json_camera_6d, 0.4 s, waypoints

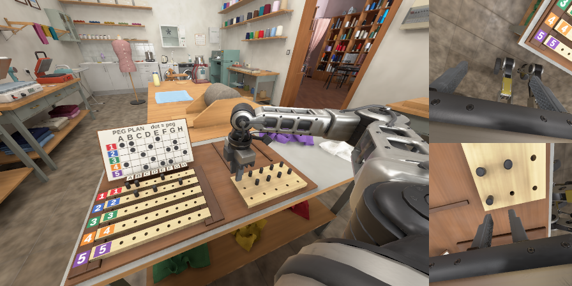R 73 106 492, 0 84 54, 36 51 -78, 28. L -357 204 149, 0 84 55, 81 -32 49, 110. Base. Head -36 33. Camera 435, 0 -84 -55
{"right": {"position": [0.073, 0.106, 0.492], "rotation": [0.934, -0.190, 0.301, 0.356, 0.510, -0.783], "gripper": 0.028}, "left": {"position": [-0.357, 0.204, 0.149], "rotation": [-0.588, -0.441, 0.678, 0.809, -0.322, 0.492], "gripper": 0.110}, "base": [0.000, 0.000, 0.000], "head": [-0.628, 0.577]}

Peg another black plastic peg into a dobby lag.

{"right": {"position": [0.153, 0.113, 0.495], "rotation": [0.934, -0.193, 0.300, 0.356, 0.506, -0.785], "gripper": 0.028}, "left": {"position": [-0.357, 0.204, 0.149], "rotation": [-0.588, -0.441, 0.678, 0.809, -0.321, 0.493], "gripper": 0.110}, "base": [0.000, 0.000, 0.000], "head": [-0.628, 0.577]}
